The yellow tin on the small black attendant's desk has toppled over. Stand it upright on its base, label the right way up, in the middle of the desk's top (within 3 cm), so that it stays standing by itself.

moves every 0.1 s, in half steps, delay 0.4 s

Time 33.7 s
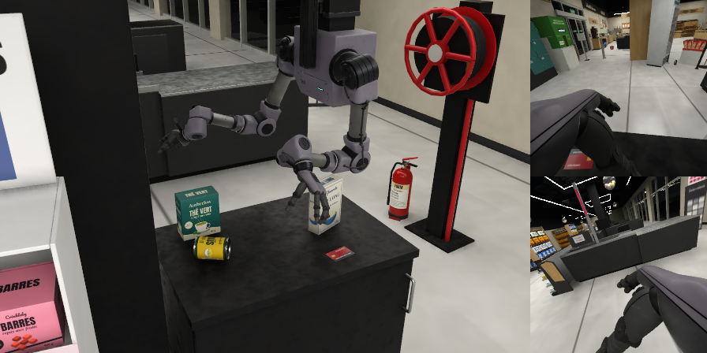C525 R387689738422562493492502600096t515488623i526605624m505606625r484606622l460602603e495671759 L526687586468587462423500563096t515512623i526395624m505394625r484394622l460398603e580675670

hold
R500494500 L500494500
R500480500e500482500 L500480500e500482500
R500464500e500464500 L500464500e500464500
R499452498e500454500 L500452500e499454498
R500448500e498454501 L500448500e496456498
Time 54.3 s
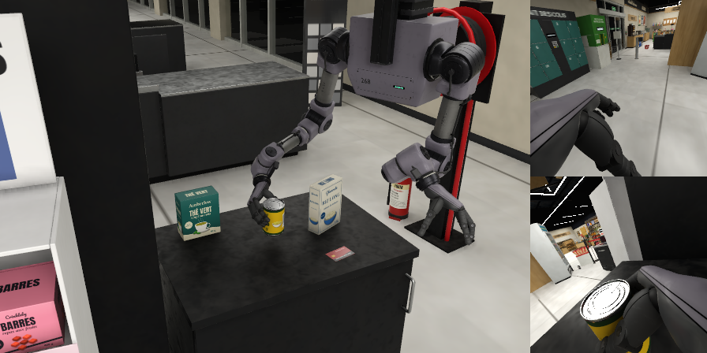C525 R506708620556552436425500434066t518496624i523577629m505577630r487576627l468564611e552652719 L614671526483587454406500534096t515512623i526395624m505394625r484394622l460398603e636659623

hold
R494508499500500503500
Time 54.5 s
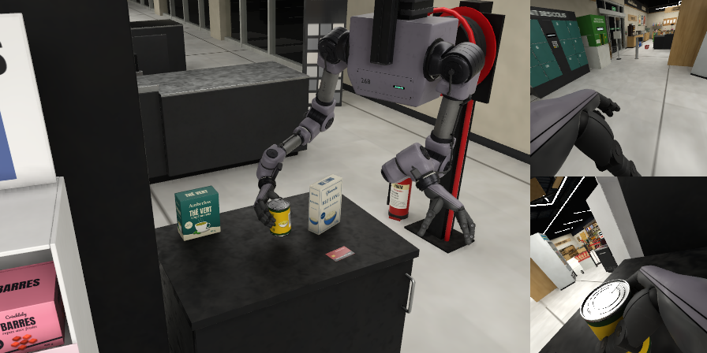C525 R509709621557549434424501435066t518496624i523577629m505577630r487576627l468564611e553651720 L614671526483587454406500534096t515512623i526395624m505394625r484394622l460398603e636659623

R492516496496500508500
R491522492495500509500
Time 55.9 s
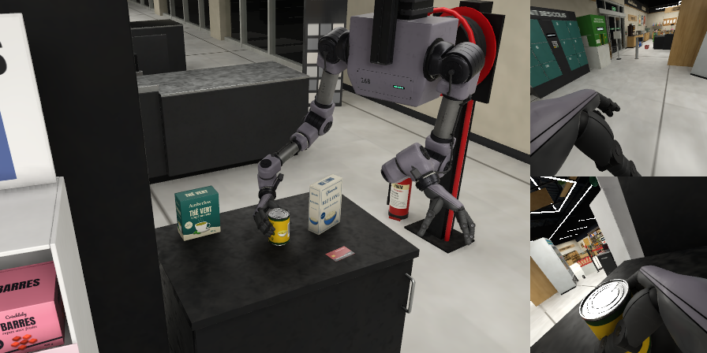C525 R507717619554550432424492435066t519496624i523577629m505576630r487576627l469563611e550654714 L614671526483587454406500534096t515512623i526395624m505394625r484394622l460398603e636658623

R501500502t499500500i500501500m500501500r500501500l500501500
R501498502t499500500m500501500r500501499l500501500
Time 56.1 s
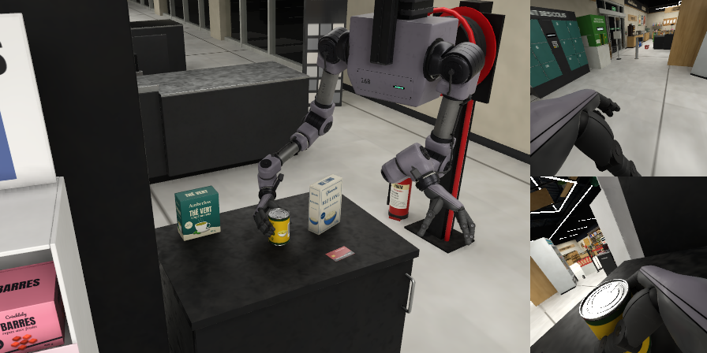C525 R507717619554550432424492435067t520495624i523577629m505577630r487576627l468564611e550654714 L614671526483587454406500534096t515512623i526395624m505394625r484394622l460398603e637658623

Rt499498500i500503499m500503499r500503499l499502500
R500496503t498495500i500502498m500505498r500502498l499505498
Rt497493499i500502497m500507497r500504497l498511498
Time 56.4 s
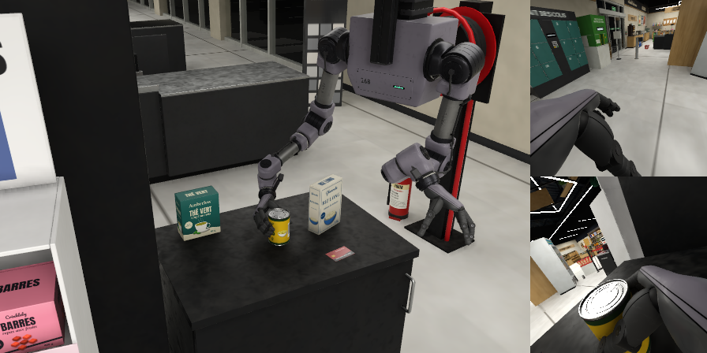C525 R507717619554550432424492435070t520494624i523579629m505578630r487577627l468565611e550654714 L614671526483587454406500534096t515512623i526395624m505394625r484394622l460398603e636659623

R498494501t497496499i500503497m500511497r499507497l498508499
R490488510t498499500i501508499m500514498r499508497l497514499
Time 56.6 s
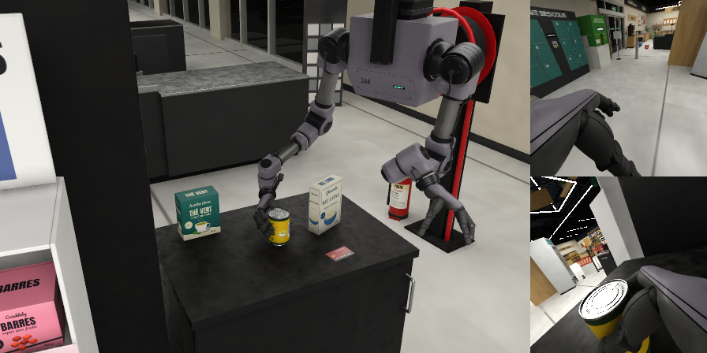C525 R507717620554549432424492435073t519492624i523580628m505580629r487578626l468567611e550654715 L614671526483587454406500534096t515512623i526395624m505394625r484394622l460398603e636659623

R482480525t499501500i501513499m500514498r499512498l497512500
R470468539i501515500m500512499r499516499l497515498
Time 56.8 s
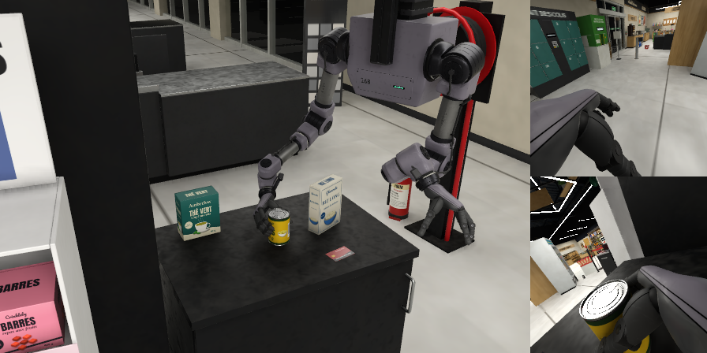C525 R507716620554549432424492435080t517487623i524581626m505584627r486580624l466573610e550654715 L614671526483587454406500534096t515512623i526395624m505394625r484394622l460398603e636659623

R464454547i501514500m500510500r499516499l497514496
R459444551l498511495
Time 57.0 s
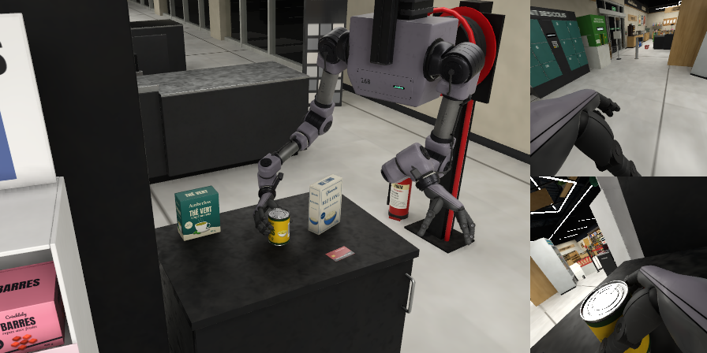C525 R505715621554549432424492435088t516487623i524586626m505594626r486586623l465581610e549653716 L614670526483587454406500534096t515512623i526395624m505394625r484394622l460398603e636659623

R460438550i501506499r499507500l498508496
R464436544l499507497
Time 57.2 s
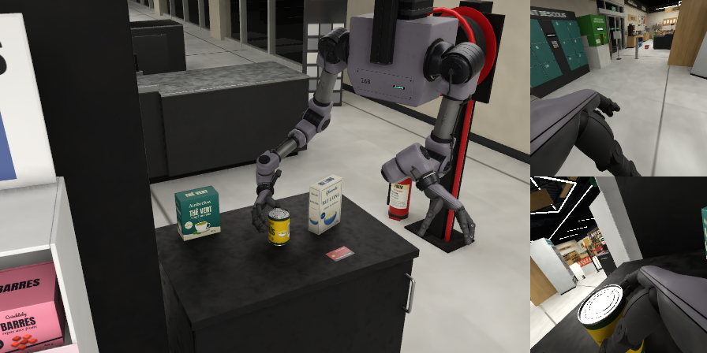C525 R502711626554550432424492435096t516488623i525597626m505601625r485597622l463590609e547650721 L614671526483587454406500534096t515512623i526395624m505394625r484394622l460398603e636659623

R467436539r500502500
R477446529
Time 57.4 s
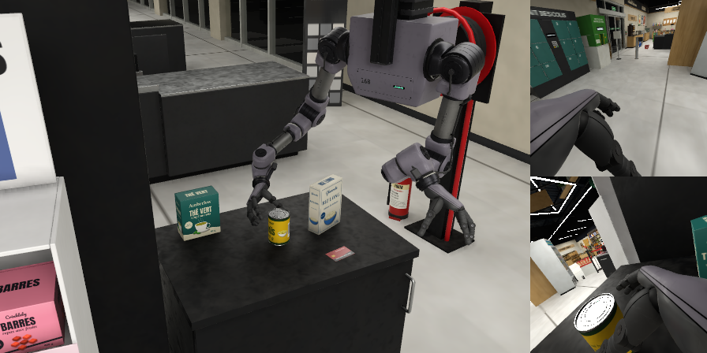C525 R499706630554550432424492435096t516488623i526602625m505605626r484603622l462595607e541645728 L614671526483587454406499534096t515512623i526395624m505394625r484394622l460398603e637659623

R485460520
R493478511
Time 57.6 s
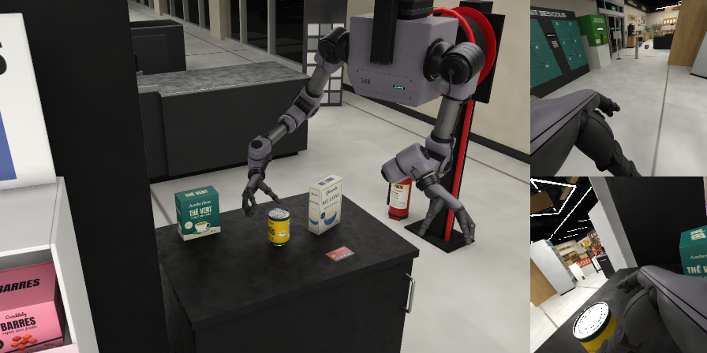C525 R495700635554550432424493435096t516488623i526604625m505606626r484606622l461598605e535638735 L614671526483587454406499534096t515512623i526395624m505394625r484394622l460398603e637659623

hold
R500500500
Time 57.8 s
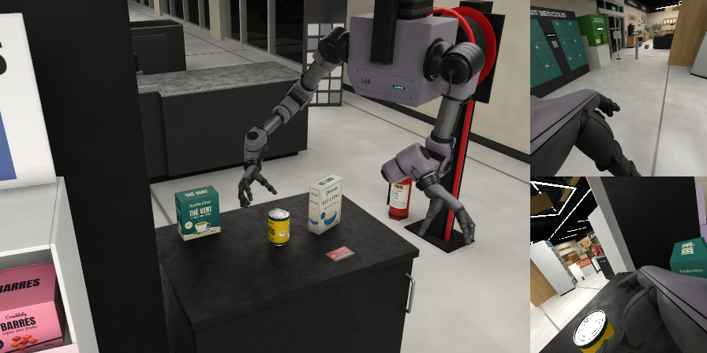C525 R492694638554550432424493435096t516488623i526605625m505606626r484606622l460602603e530631740 L614671526483587454406499534096t515512623i526395624m505394625r484394622l460398603e637659623

hold
hold
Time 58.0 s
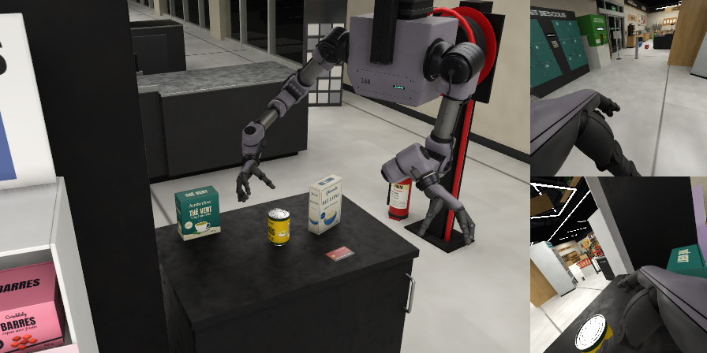C525 R491691639554550432424492435096t516488623i526605625m505606626r484607622l460602603e527628742 L614671526483587454406499534096t515512623i526395624m505394625r484394622l460398603e637659623

hold
hold
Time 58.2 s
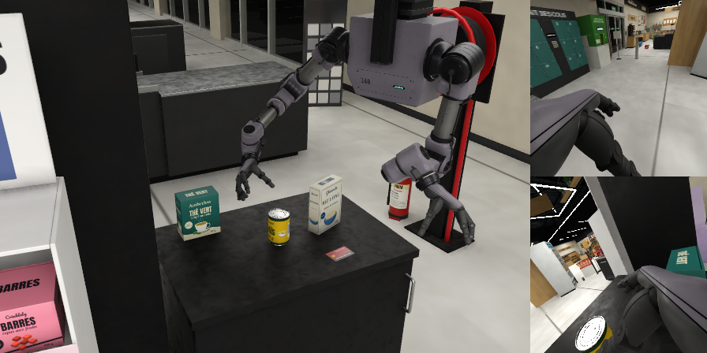C525 R491691639554549432424492435096t516488623i526605625m505606626r484607622l460602603e527627742 L614671526483587454406500534096t515512623i526395624m505394625r484394622l460398603e636659623

hold
hold
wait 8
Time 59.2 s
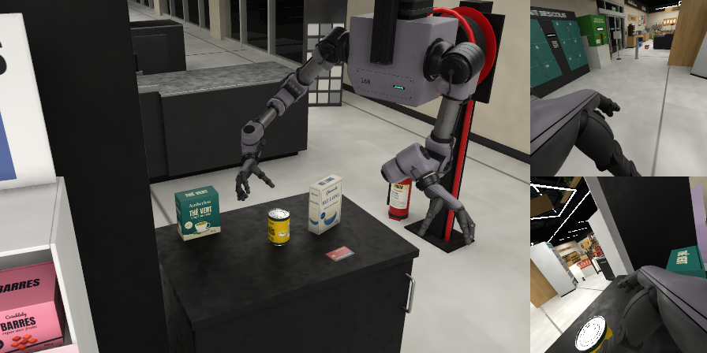C525 R491691639554549432424492435096t516488623i526605625m505606626r484607622l460602603e527628742 L614671526483587454406500534096t515512623i526395624m505394625r484394622l460398603e636659623

hold
hold
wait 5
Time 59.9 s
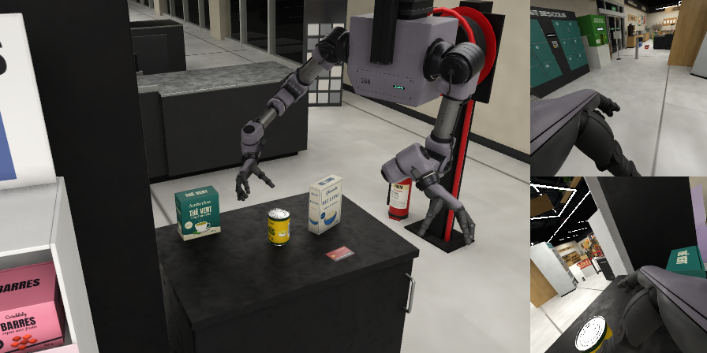C525 R491691639554549432424492435096t516488623i526605625m505606626r484607622l460602603e527628742 L614671526483587454406500534096t515512623i526395624m505394625r484394622l460398603e636659623

done
